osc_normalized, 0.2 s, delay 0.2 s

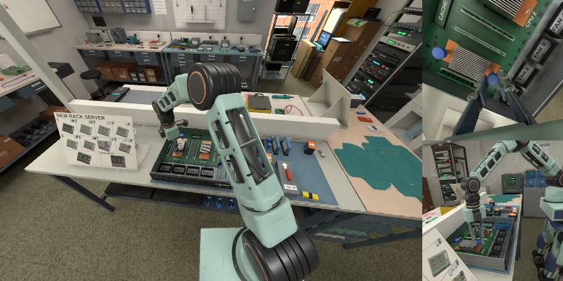R 507 325 86, -1 0 -100, -82 -57 0, 23. Base. Head -1 47. Camera -1 134 697, 68 -1 -73, -2 -100 0

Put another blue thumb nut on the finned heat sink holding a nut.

[0.000, 0.000, 0.000, -0.003, -0.011, -0.558, 0.82, 0.000, 0.000, 0.000, 0.000, 0.000]
